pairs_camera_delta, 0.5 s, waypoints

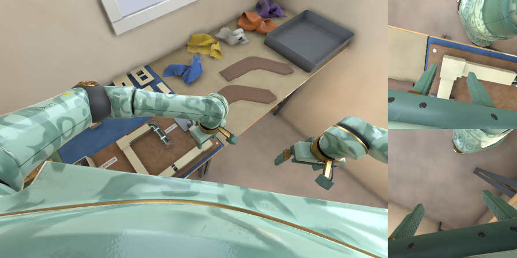R 330 113 538, 0 46 89, -99 -12 6, 110. L 46 43 629, 0 45 89, -78 56 -28, 57. Base. Camera 645, 0 -45 -89

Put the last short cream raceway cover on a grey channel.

R: position x=+0 y=+0 z=+0 | L: position x=+1 y=+0 z=+0 rotation rx=+0.0 ry=-0.1 rz=+0.0 | base forward=+21 left=-4 turn_left=-9.8
